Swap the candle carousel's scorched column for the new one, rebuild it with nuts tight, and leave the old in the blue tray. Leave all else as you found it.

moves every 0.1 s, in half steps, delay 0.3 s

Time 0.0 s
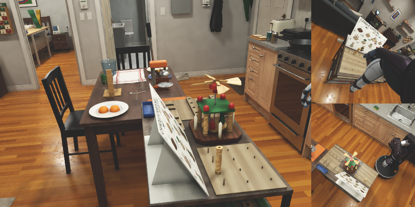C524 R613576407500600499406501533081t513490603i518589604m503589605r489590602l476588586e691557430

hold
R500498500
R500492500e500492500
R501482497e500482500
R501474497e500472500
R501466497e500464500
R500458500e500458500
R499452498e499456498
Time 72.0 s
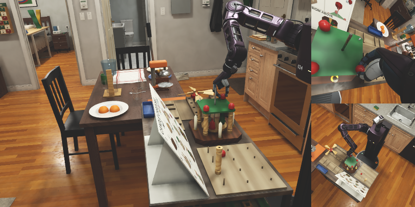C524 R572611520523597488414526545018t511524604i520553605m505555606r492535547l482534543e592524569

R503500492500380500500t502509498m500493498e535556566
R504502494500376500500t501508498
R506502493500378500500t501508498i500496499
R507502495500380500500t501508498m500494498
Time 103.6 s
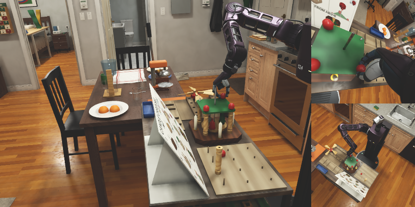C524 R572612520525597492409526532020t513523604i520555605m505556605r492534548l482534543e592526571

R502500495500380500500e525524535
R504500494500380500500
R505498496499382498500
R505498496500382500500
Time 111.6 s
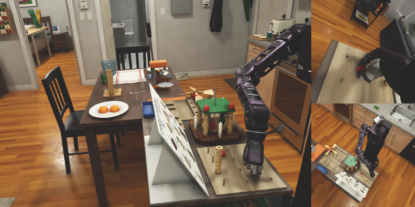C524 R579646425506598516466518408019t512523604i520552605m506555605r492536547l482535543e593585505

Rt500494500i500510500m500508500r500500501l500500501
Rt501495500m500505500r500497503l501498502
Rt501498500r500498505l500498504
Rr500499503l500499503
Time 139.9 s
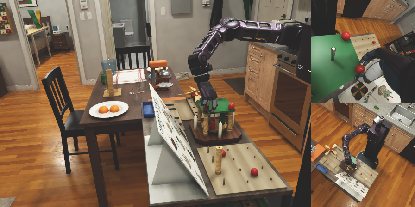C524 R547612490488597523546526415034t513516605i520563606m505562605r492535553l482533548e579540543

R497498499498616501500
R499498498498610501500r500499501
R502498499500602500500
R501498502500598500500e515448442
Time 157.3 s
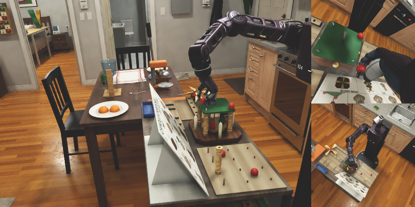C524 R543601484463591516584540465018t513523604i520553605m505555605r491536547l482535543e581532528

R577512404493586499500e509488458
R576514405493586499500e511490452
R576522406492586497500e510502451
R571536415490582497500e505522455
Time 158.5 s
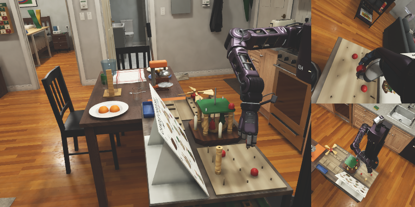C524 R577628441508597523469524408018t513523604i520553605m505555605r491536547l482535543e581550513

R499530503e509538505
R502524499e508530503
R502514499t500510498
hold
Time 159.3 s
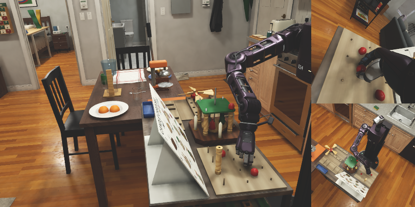C524 R577646441506598516466517408018t512523604i520553605m505555605r491536547l482535543e583574518

Rt500500499i500499500m500499500
Rt500498500i500502500m500502500
Rt500496500i500504500m500504500
Rt500494501i500510500m500507500r500500501l500500501
Rt500494500i500508500r500497503l501498502
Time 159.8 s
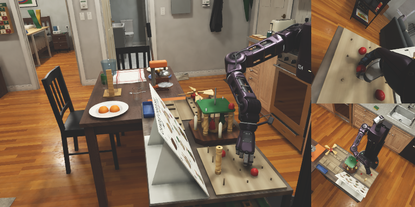C524 R577646441506598516466517408019t512523604i520553606m505555605r491536547l482535543e583574518

Rt500497500r500499504l500498504
Rm501501500r500498504l500499503
Rr500500505l500500502
Rl500501503
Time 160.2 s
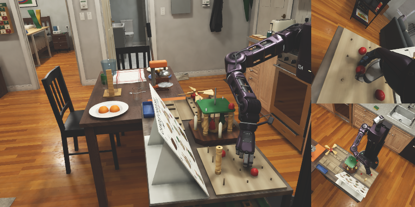C524 R577646441506598516466517408032t512517605i520561606m505561605r491535548l482534544e583574518

R502488499r500500503
R502468499r500500502l500500501
R500442511502512499500l500500501
R499422529507530495500
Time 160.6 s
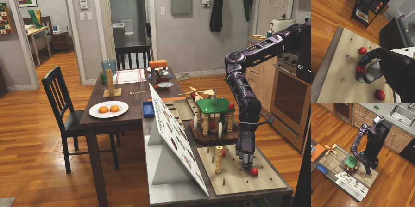C524 R577646441506598516466517408034t512516604i520562605m506562605r492534554l482534548e583574518

R495408545510546492500
R496402554511554489500e484432539
R494398559513560488500
R494396561513562488500e490414534
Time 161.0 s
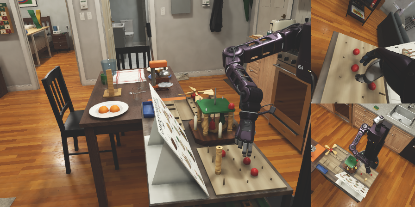C524 R577634445510598518454521413034t512516604i520562605m506562605r492534555l481534549e581568521

R495402567513572488500e499386529
R495412578511588489500e511354528
R495430584508604493500e523360530
R495448588505614496500e529384529
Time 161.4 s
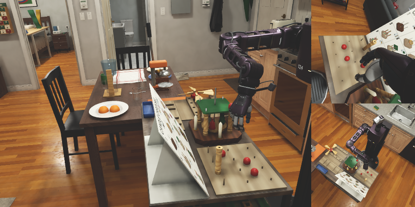C524 R576616455523596518429529436034t512516604i520563605m506562605r492534555l481534549e578553529

R498466590504618498500e529414529
R499478587502618499500e529426525
R500486584501620502500e532430515
R501492577503618503500e527448513
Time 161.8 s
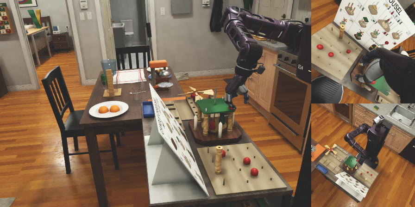C524 R575600473536593498407536505034t512516604i520563605m506562605r492534555l481534549e582528536

R504504563506618504500e515474500
R506522541510616504500e499500477
R506534519512602504500e498498447
R506536504513578501500e519468404
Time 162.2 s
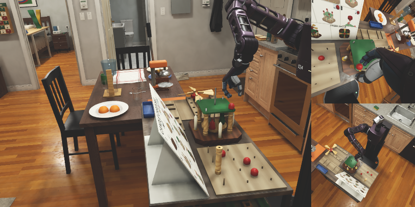C524 R575598489522594473440535573034t512516604i520563605m506562605r492534555l481534549e588514540

R503524497510548503500e533456405
R501508497506524504500e524472443
Re508492484
hold
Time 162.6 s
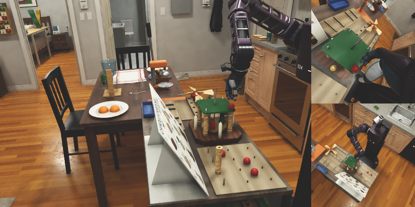C524 R575604493502596473496527596034t512516604i520563605m506562605r492534555l481534549e589511531

hold
hold
hold
hold
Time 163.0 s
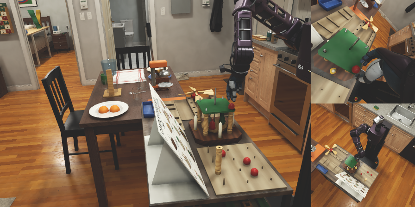C524 R575605493499597474502526597034t512516604i520563605m506562605r492534555l481534549e592508523

hold
R502514499
R501528497e497510482
R501534497e498512473
R501530497e498510475
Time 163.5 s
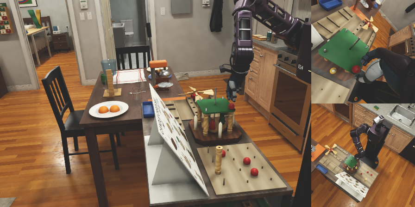C524 R575605493500597474501526597034t512516604i520563605m506562605r492534555l481534549e592508523

R503518497e498506486
Re500502494
R502500499
hold
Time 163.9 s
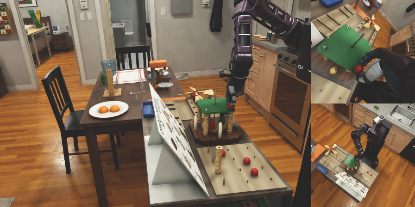C524 R574611493500597474501526597034t512516604i520563605m506562605r492534555l481534549e591510519

hold
Rt501505500i500495500m500495500l501499501
hold
Ri500495500m500495500
Rt500504500i500495500m500495500
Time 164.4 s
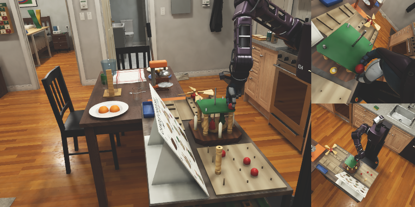C524 R575612493500597474501526597034t512516604i520562605m506562605r492534555l481534549e591511518

Ri500495500m500495500
Rt500504500i500494500m500499500
Rt500501500i500498500m500499500
Rt501508498i499496498m499495498r500500499l500500499
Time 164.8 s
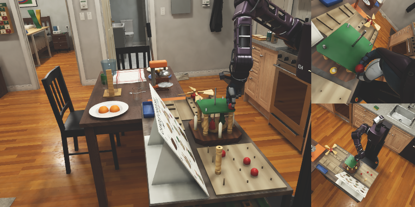C524 R575612493500597474501526597024t513521604i520557606m506557605r492534555l482533550e591511518

Rt501514496i498493497m499492497r500500497l500500498
Rt501514496l501500498
Rt501514496i499491498m500491497l501500498
Rr500500498l501500498
R501500497500488500500r500500498
R501500497500470500500t501514496r500500498l500500498e491508521
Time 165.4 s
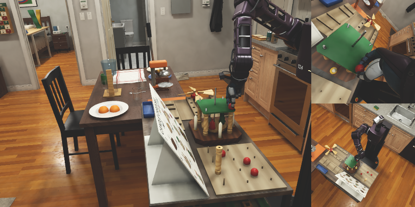C524 R574612493500597474501526597019t513524604i520555605m505555605r492534553l482533548e591511518

R500500496500450500500t501517495i498491497m500490496r500500498l500500498e482518540
R498500496499436498500t500519494i498490497r500500498e476526553
R498500496500426500500t500519493i498489496m500489495r500500498l500500498e474534563
R500500494500420500500r500501498l500501498e472546570
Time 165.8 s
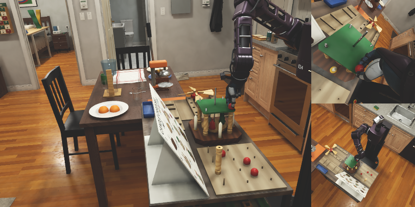C524 R575611493502597475493525596018t514524604i521554606m505555606r492534551l483533546e591511520

R500500494500420500500e479540565
R500500494498424501500e488530555
R500500494498444501500
R502500495500472500500i498490497m499488495r500501499l500501499
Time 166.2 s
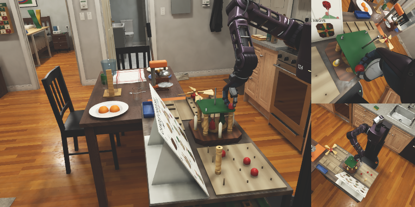C524 R574611493513597478454526585018t513524604i520554605m505555606r492533549l482533544e586518532

R503500497500492500500
R503500497
hold
R503500497500496500500t502517495i499491497m500490496r499501499
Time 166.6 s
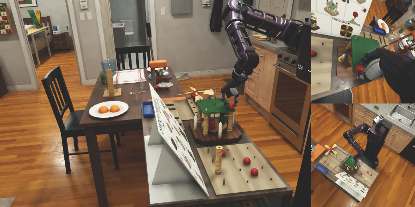C524 R574611493521597485421526555018t512524604i520554605m505555606r492535548l482534543e584521539

R503500497500476500500t502514496i499492498m500491496
R502500495500452500500t502511497i499494498m500492497
R501500493500420500500t501510497m500493497e500514543
R501500493500394500500t501509498i499495499e500526563
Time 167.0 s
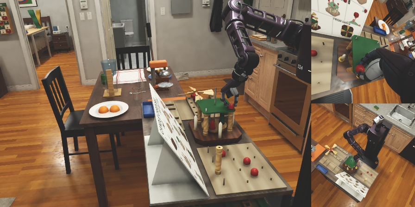C524 R574611493522597486420526554018t512524604i520554605m505555606r492535547l482535542e584521539

R503500492500378500500t501508498m500494498e502532575
R503500492500376500500i499496499e507524564
R506502493502376499500t501508498e507524555
R506502493502378499500e507514538
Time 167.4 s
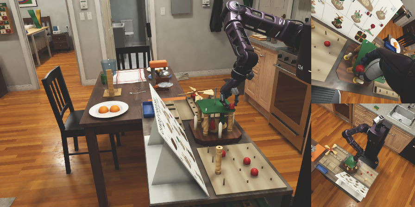C524 R574611493526597498404526508018t512524604i520554605m505555605r491536547l482535542e584524547

R507502495500384500500t500507498m501495498r500500501l500500501
R506500498500392500500i500497499
R505500496500394500500e496544521
R506502498502394499500m500496499e491572530
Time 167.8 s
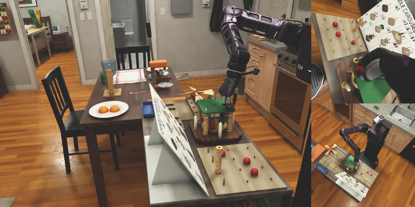C524 R574611492518596519432526432019t512523604i520553605m505554605r491536547l482535542e585528558

R506502500502388499500i499498500
R504502500502384499500i499499500m500497499
R504502500502378499500
R504502500502374499500e485524463
